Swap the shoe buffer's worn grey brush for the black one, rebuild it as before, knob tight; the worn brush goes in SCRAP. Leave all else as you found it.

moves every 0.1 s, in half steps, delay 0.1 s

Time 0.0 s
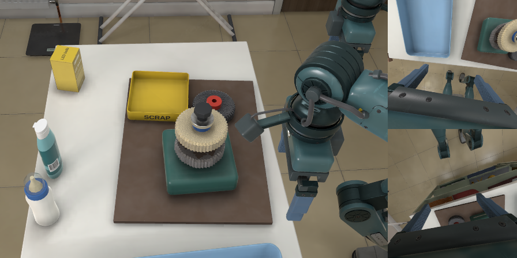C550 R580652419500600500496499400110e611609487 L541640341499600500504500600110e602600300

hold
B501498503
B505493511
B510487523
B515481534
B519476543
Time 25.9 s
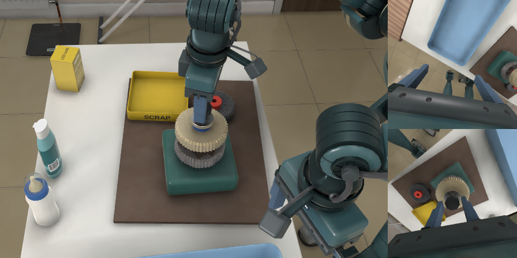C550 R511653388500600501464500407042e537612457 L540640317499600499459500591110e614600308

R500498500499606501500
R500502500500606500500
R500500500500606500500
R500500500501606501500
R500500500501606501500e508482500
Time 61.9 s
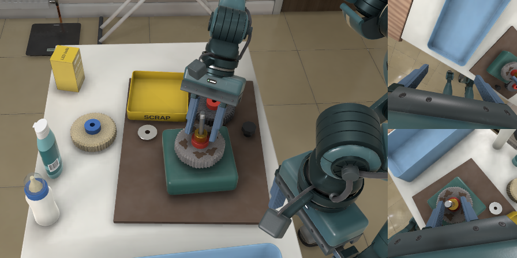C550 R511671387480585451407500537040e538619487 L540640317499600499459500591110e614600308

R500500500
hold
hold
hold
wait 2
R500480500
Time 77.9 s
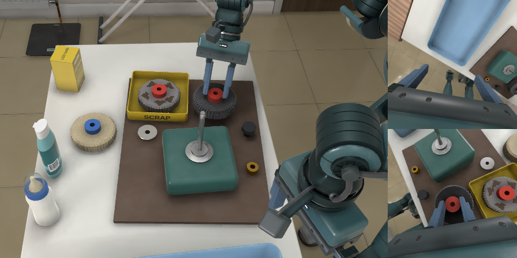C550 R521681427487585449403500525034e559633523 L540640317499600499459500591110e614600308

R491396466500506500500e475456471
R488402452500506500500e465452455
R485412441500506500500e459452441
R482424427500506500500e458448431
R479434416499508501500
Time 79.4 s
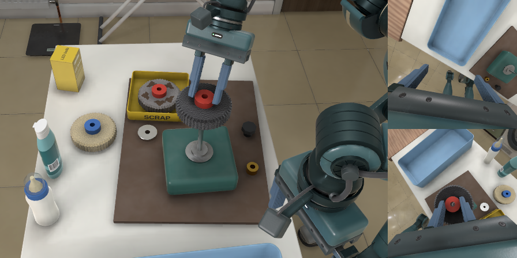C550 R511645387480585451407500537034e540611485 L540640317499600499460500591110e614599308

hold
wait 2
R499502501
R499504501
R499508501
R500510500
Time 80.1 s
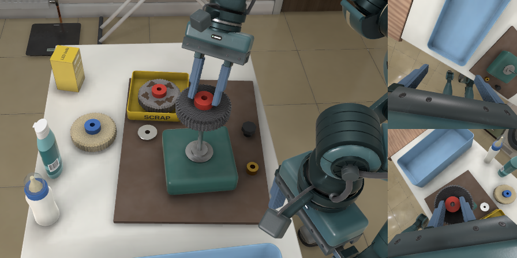C550 R511646387480585451407500537034e540611486 L540640317499600499459500591110e614599308

R500510500
R500508500
R500506500
Re503494500
hold
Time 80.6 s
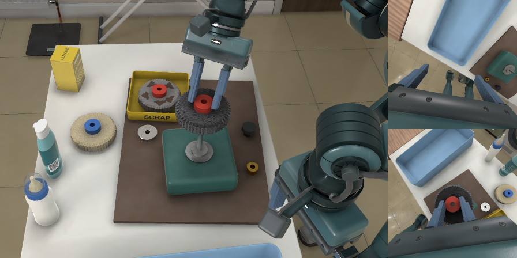C550 R511648387480585451407500537034e539612486 L540640317499600499459500591110e614599308

hold
R500500500
R500510500
R500528500
R500544500
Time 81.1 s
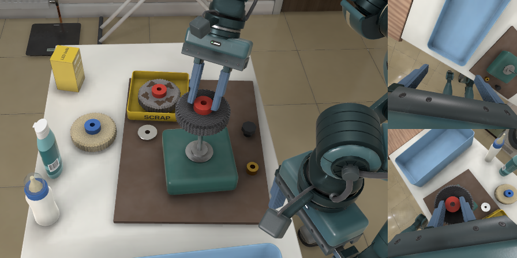C550 R511649387480585451407500537034e540611486 L541640317499600499459500591110e614600308

R500558500
R500560500
R501560501
R501558501
R501554501
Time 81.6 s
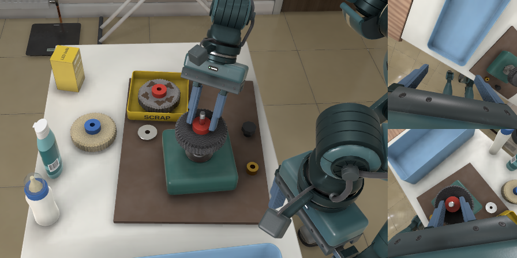C550 R511664387480585451407500537034e538617487 L540640317499600499459500591110e614600308

R500544500
R500532500
R500520500e499502499
R500512500e500498500
R500504500
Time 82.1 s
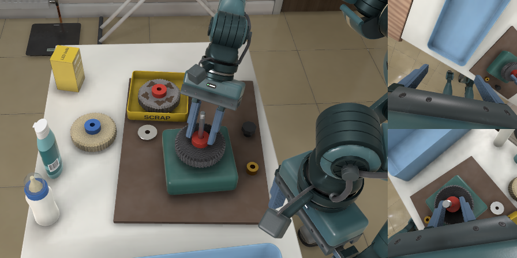C550 R511674387480585451407500537034e537621487 L540640317499600499460500591110e614599308

hold
R500500500500500500514
hold
hold
hold
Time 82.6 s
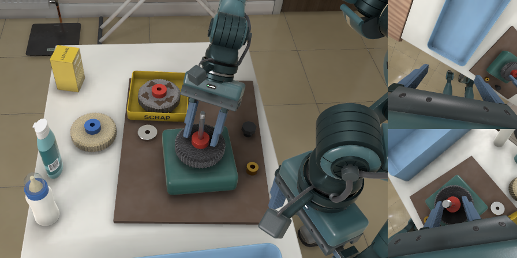C550 R511674387480585451407500537048e537621487 L540640317499600499459500591110e614599308

hold
hold
R500478500
R500450500
R500420500
R503408500500500500495
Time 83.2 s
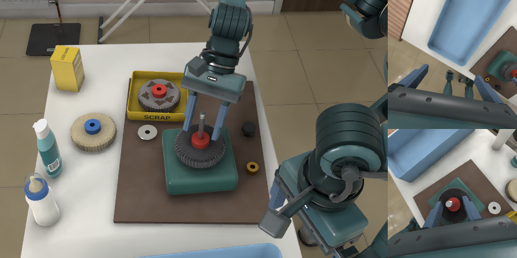C550 R511667387480585451407500537048e538619487 L540640317499600499459500591110e614599308

R518416498500502500500
R540438496500506500500e513462498
R568478493500510500500e513466501
R588518493500512500500
R589554494500512500500
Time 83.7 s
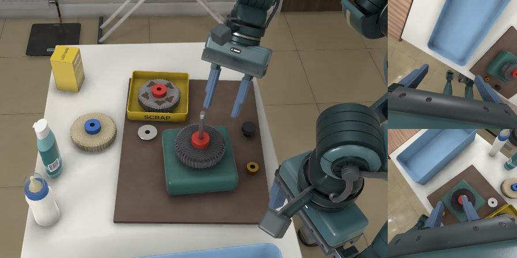C550 R521652386477585452409500542043e540610487 L541640317499600499459500591110e614599308

R579574496500512500500
R562592496501512499500
R544600498499512499500e485522472
R525596500499512499500e484526473
R514584500500510500500
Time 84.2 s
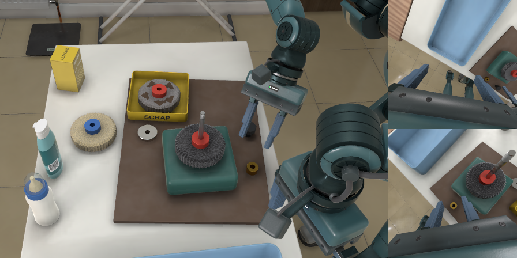C550 R538675386472585455415500552043e539612483 L540640317499600499459500591110e614600308

R506562500
R503540500500502500500
R501522501
R501512501
R500504500
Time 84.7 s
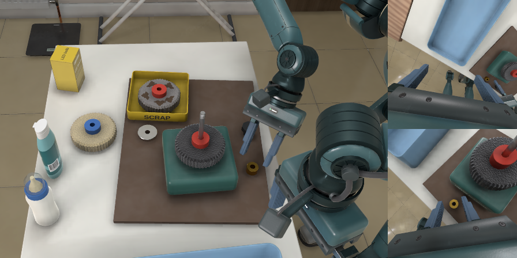C550 R540687386471585456417500555043e536618479 L540640317499600499460500591110e614599308

hold
hold
R499518499
R499536499500502500500
R500538500
R500528500e497510492
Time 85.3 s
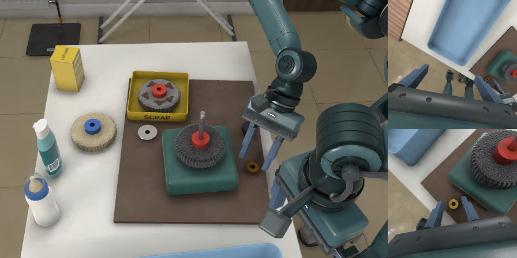C550 R539691385471585456417500556043e535621478 L540640317499600499459500591110e614599308

R500518500
R500510500
hold
R500502500
R500500500500500500477
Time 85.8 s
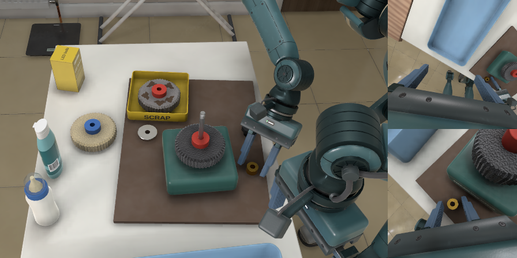C550 R539695385470585456417500556043e534623477 L540640317499600499459500591110e614600308

hold
R500500500
hold
hold
hold
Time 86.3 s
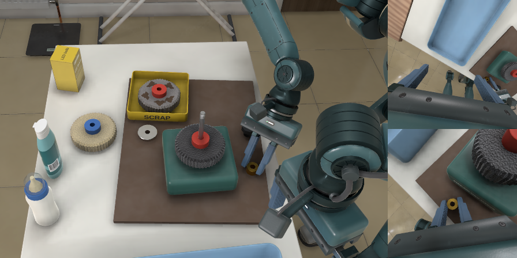C550 R539696385470585456417500556025e534623476 L540640317499600499459500591110e614600308

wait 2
R500478500500498500500
R500452500
R494424500500494500500
R489406500500490500500e520448528
R479396499500488500500e523448531
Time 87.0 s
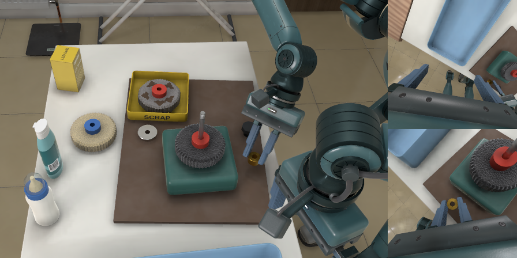C550 R539684386472585455415500553025e536619479 L540640317499600499459500591110e614600308

R469396501500488500500e522460529
R455400504501490499500
R443406504500488500500
R429418504500488500500
R422432506500488500500
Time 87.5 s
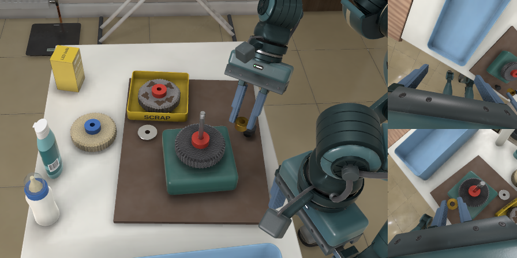C550 R528658386477585452410500544025e541609487 L540640317499600499459500591110e614600308

R424450504500490500500
R432468504500492500500
R455492504
R476510502
R492516500
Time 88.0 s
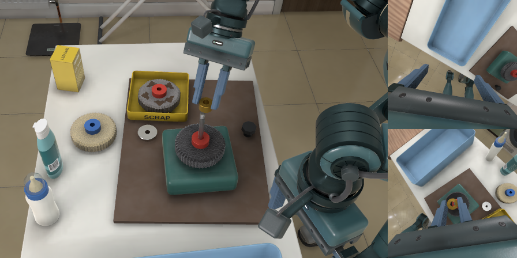C550 R511649387481585451407501537025e540611486 L540640317499600499459500591110e614600308

R500512500
hold
R500502500
hold
hold
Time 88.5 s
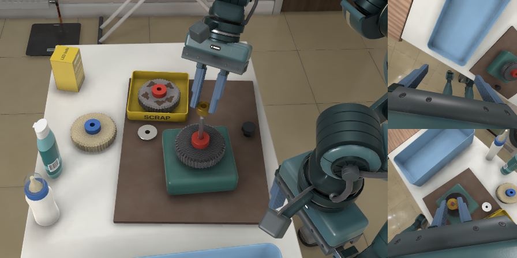C550 R511651387480585451407500538025e540612486 L540640317499600499459500591110e614600308

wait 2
R500502500
R499506501499498501500
R499510501
R499510501500500500500
R500510500
R501496499
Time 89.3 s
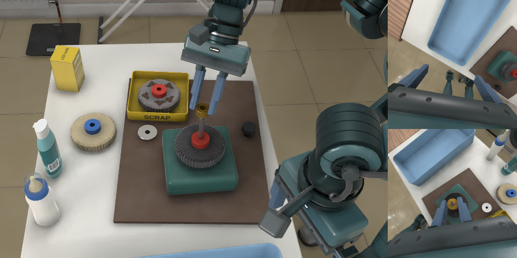C550 R510652387480585451407500537025e539613487 L540640317499600499459500591110e614600308

R500492500
hold
hold
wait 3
R499498499
hold
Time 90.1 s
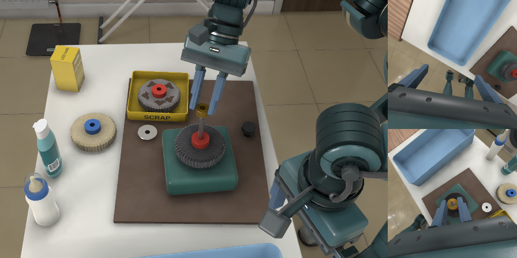C550 R510652387480585451407500537025e539613486 L540640317499600499459500591110e614600308

R499502499
R501508499
R500514500
R500516500
R500500500
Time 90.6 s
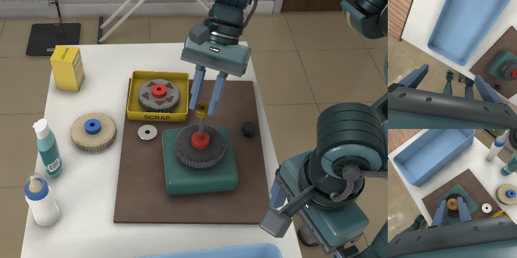C550 R510652387480584450407500537025e539613486 L541640317499600499459500591110e614599308

R500500500501500499500
hold
hold
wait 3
R500498503
R499500504
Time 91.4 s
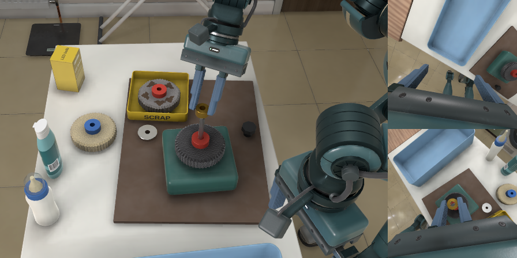C550 R510652387480585451407500537025e539613486 L540640317499600499459500591110e614600308

R499504501
R500508500
R500512500
R500516500
R500500500
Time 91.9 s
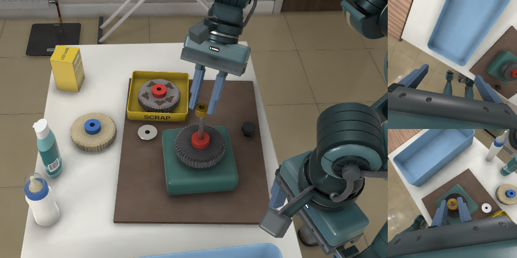C550 R510652387480584450407500537025e539613487 L541640317499600499460500591110e614599308

hold
hold
hold
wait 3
R503500500
R504500499
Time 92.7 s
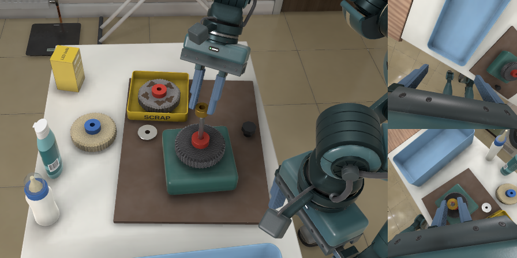C550 R510652387480585451407500537025e539613487 L540640317499600499459500591110e614600308

R503504500
R501506499
R500510500
R500510500
hold
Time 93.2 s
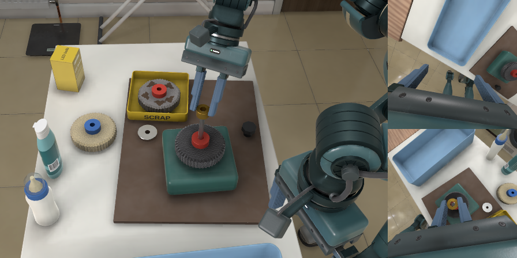C550 R511653387480585451407500537025e539613487 L540640317499600499459500591110e614600308

hold
hold
R500520500
R500544500
R500560500
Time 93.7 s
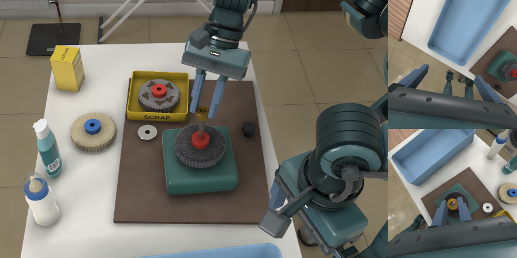C550 R511655387480585451407500537025e539614487 L541640317499600499459500591110e614600308

R501586501
R500566500503500497500
R503532500
R501520499
R500514500
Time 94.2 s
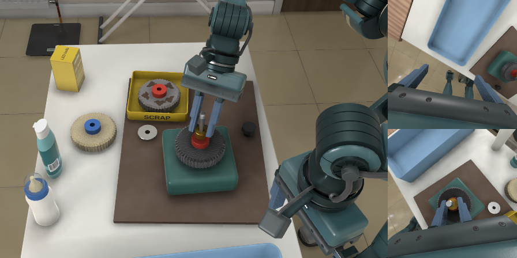C550 R511669387480585451407500537025e537620487 L541640317499600499459500591110e614600308

hold
R500502500500500500513
hold
hold
hold
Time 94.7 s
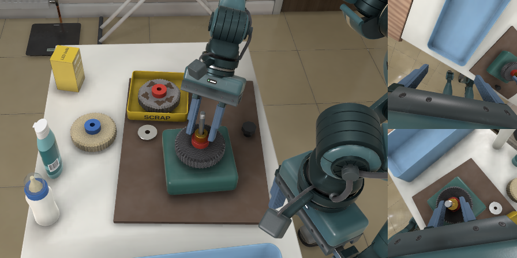C550 R511671387480585451407500537038e537621487 L540640317499600499459500591110e614600308

hold
hold
R500480500
R500454500e506476497
R500428500
R496414501500502500516
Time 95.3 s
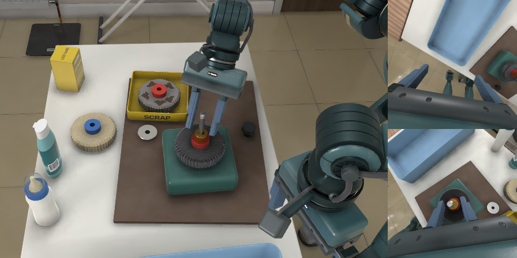C550 R511664387480585451407500537038e538618487 L540640317499600499459500591110e614600308

R476422508500506500500
R455442515500510500500
R430480527500512500500
R414510534500514500500
R407534538501514499500
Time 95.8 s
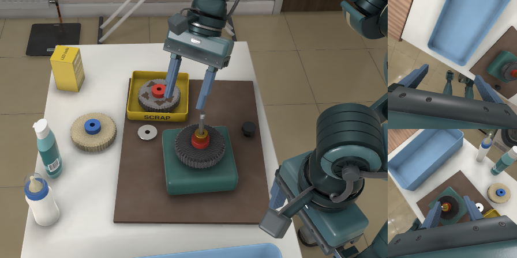C550 R499650391477585452410500544054e539614487 L541640317499600499459500591110e614600308

R407544536500514500500
R410552536501514501500
R413556536501514501500e491522489
R414558534500516503500
R416558533499516501500
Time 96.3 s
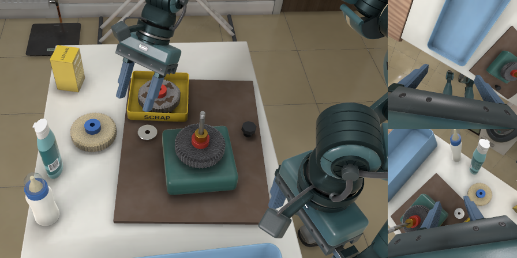C550 R475663401471585456417500555054e537620485 L540640317499600499460500591110e614599308

R419562533500514500500
R423562531500514500500
R434556525501512501500
R448548519501510501500
R468536513
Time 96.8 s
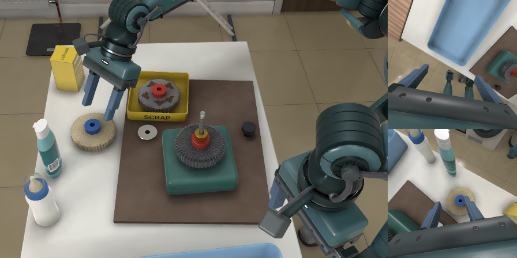C550 R455679408466585460424500565054e533629477 L540640317499600499459500591110e614599308

R483524506499504501500
R492514503
R497510500
hold
R500500500
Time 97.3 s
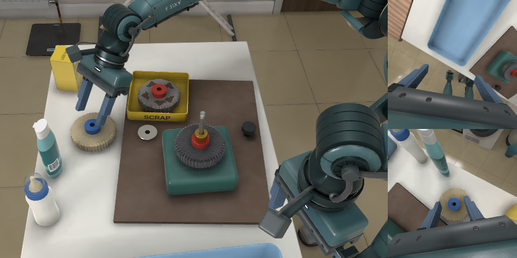C550 R451684410465585461426500567054e533633474 L540640317499600499459500591110e614599308

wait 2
R500516500
R500534500
R500538500
R501528499
R501516499
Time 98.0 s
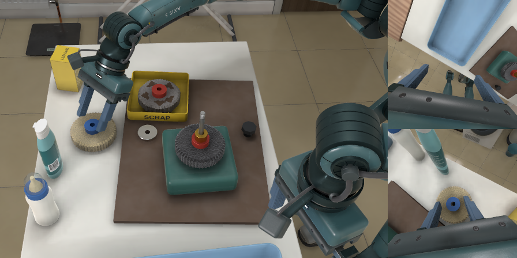C550 R451689410465585461426500567054e532636474 L540640317499600499459500591110e614599308

R500510500
hold
hold
hold
R500500500500500500478
hold
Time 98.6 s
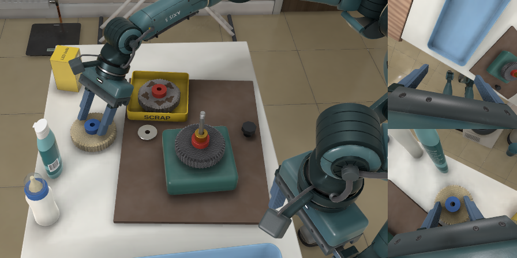C550 R451692410464585461426500567054e532637474 L540640317499600499459500591110e614599308

hold
hold
hold
hold
R500500500500500500496
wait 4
R501478499
R504452499500498500500
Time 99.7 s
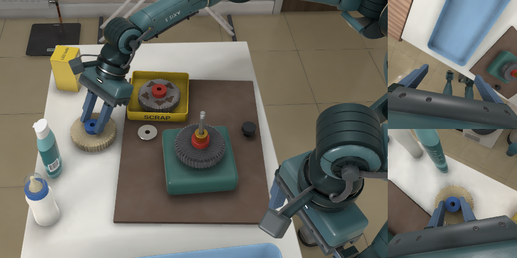C550 R451692410464585461426500567035e532637474 L540640317499600499459500591110e614599308

R515424493500492500500
R532410487500488500500
R552406478500486500500
R566412475500486500500
R576420470500486500500e513454529
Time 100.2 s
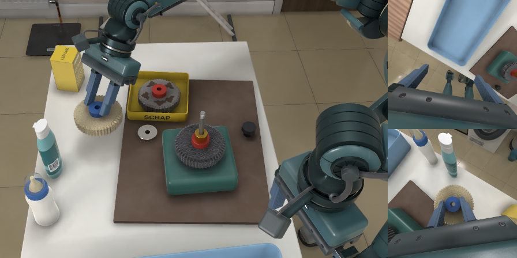C550 R458673407467585458421500561035e534628478 L540640317499600499459500591110e614599308

R581428467499486499500e513456524
R586432466500486497500
R587436464501486499500
R590440464500486500500
R591444463499486499500
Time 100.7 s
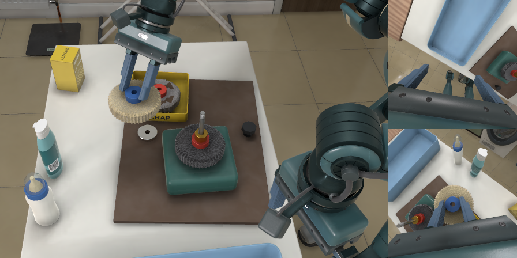C550 R480653399473585455414500551035e537617484 L540640317499600499459500591110e614599308

R594446463499486499500
R594452463500486500500
R586470466500488500500
R573490470500490500500
R545510482500492497500e503492497
